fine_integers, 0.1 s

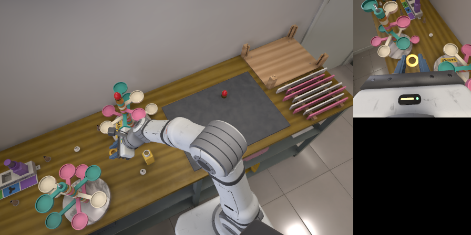R 480 320 283, 23 67 -71, 95 -32 0, 31. Base. Camera 33 199 1193, 46 -17 -87, -42 -91 -5
47970,32016,28341,-20768,-14899,-8587,3137,0,0,0

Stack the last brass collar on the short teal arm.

46756,37267,30916,-20255,-15398,-8498,2717,2,1,0
